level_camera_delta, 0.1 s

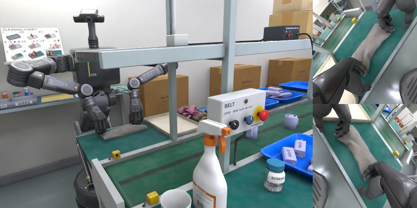R -332 440 1099, -17 98 12, 79 21 -57, 30, tips 15 24 124, 21 69 126, 4 69 125, -12 70 122, -28 72 109. L -153 441 1209, -3 98 20, -14 -20 97, 30, tips 15 -24 124, 22 -69 126, 4 -70 125, -13 -70 121, -27 -72 109. Base. Camera 461, -1 27 96, 100 5 0

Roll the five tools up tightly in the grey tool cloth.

R498501502t500500500i500500500m500500500r500499500l500500500 L499500503500500500499t500501500i500500500m500500500r500500500l500500500 B500500500
